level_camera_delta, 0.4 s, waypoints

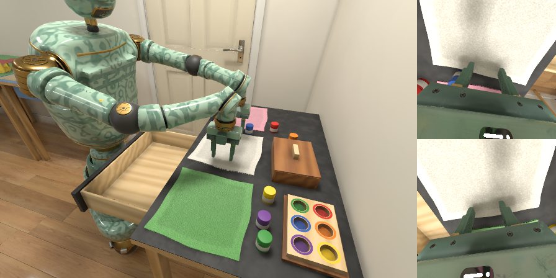R 55 463 577, -2 100 0, 95 2 -31, 54. L 116 462 752, 0 100 1, -95 0 31, 54. Base. Camera 1298, 1 56 83, 100 -1 0

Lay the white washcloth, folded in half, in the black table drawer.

R501517499500500500500 L501515497500501500500 B500500500
